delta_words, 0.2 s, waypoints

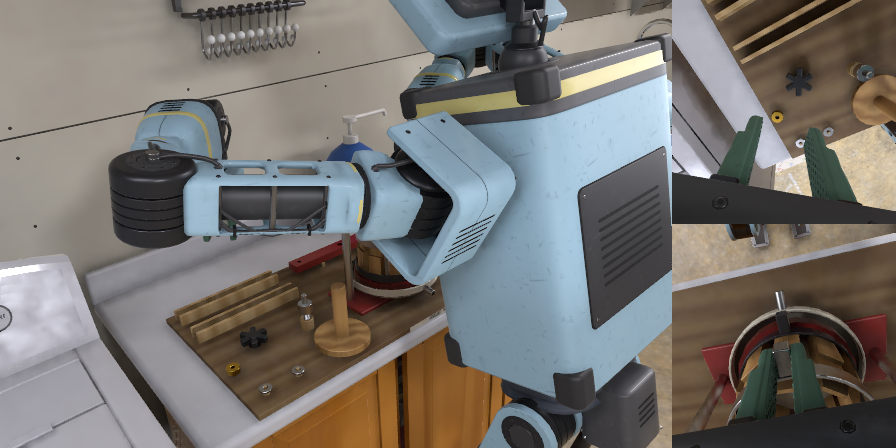R 136 523 1042, 1 100 1, -77 2 -64, 14. L -245 416 905, -1 100 1, 100 1 -2, 38. Base. Camera 679, -3 42 91, 100 8 0

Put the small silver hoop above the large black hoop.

R down 3 tipaway 0 close 14 L right 0 B500500500
